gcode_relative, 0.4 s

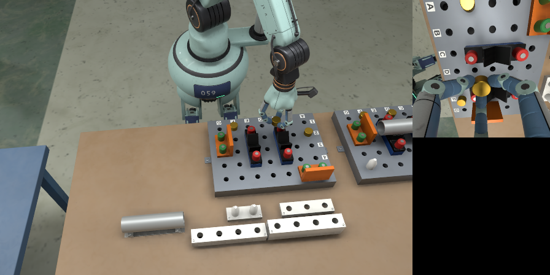R 353 170 151, 2 0 -100, 82 -57 2, 22, tips 0 -19 145, 17 10 145, -16 9 146. Base. Camera 982 -89 961, -59 4 -81, 10 99 -3

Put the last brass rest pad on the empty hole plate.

G91 G1 X-59.0 Y-16.2 Z-54.1 A0.1 B0.3 C-8.4 S7.4
